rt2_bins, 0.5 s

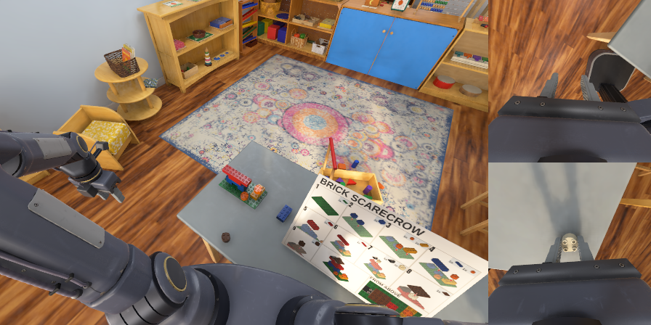R -20 -688 18, 0 0 -100, -17 -99 0, 30. L 277 486 188, 0 0 -100, 1 -100 0, 45. Base. Camera 45 14 767, 61 13 -78, 20 -98 0

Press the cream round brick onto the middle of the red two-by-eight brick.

0 142 135 169 128 128 128 217 128 128 128 128 128 128 152 128 128 128
